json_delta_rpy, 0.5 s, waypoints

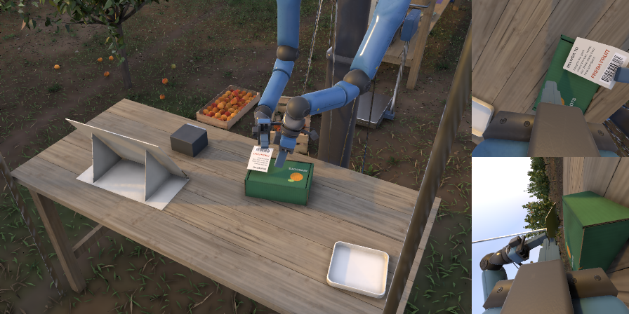R 510 -84 133, 87 50 -3, -2 -2 -100, 0. L 604 24 161, 21 -17 -96, -88 -45 -12, 0. Base. Camera 1692 540 1120, -67 -43 -61, -52 86 -3

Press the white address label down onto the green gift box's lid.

{"right": {"position": {"x": 4.4, "y": 57.2, "z": -8.3}, "rotation": {"roll": -0.7, "pitch": 2.2, "yaw": 0.9}}, "left": {"position": {"x": -4.4, "y": -9.4, "z": 3.7}, "rotation": {"roll": 7.3, "pitch": 0.0, "yaw": -8.8}}, "base": {"forward": 0.0, "left": 0.1, "turn_left": 0.0}}
